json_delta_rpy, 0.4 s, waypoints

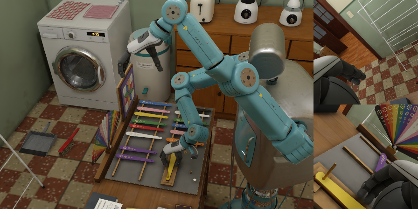R 429 -65 43, 4 1 -100, 94 -34 4, 30, tips 15 24 124, 24 69 126, 6 68 125. L 534 51 636, 0 0 -100, -100 0 0, 96, tips 15 12 123, 21 -106 124, 4 -106 125. Base. Camera 574 944 1225, -7 -77 -63, -99 12 -4

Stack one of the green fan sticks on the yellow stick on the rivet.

{"right": {"position": {"x": 7.7, "y": -38.4, "z": 55.2}, "grip": 0.30, "thumb": {"thumb_x": 0.1, "thumb_y": 1.5, "thumb_z": -0.1}, "index": {"index_x": 0.0, "index_y": 0.3, "index_z": 0.0}, "middle": {"middle_x": 0.0, "middle_y": 0.1, "middle_z": 0.0}}, "left": {"position": {"x": -0.1, "y": 0.0, "z": 0.1}}, "base": {"forward": -0.1, "left": 0.0, "turn_left": 0.0}}
